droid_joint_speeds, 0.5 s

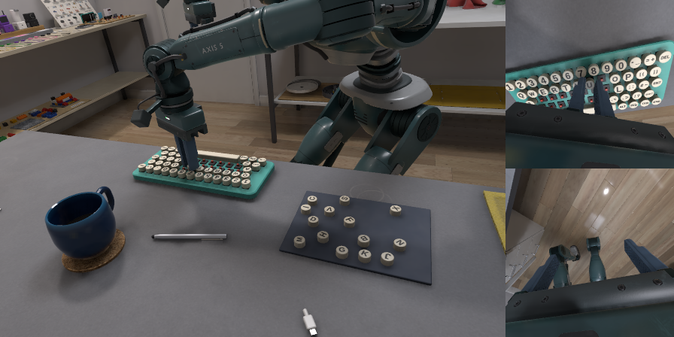R joints 108 46 -88 116 -72 98 -109, 382 -166 186, 0 0 -100, 0 -100 0, 110. L joints 99 30 -109 77 101 -78 63, 547 171 43, 0 0 -100, 30 -95 0, 15. Torso joints 251. Base. Camera 647 794 385, -30 -80 -52, -91 41 -10

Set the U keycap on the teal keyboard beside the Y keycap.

[0.00, 0.00, 0.00, 0.00, 0.00, 0.00, 0.00, 0.00, 0.00, 0.00, 0.00, 0.00, 0.00, 0.00, 0.00, 0.72, 0.000, 0.000, 0.000, 0.000]
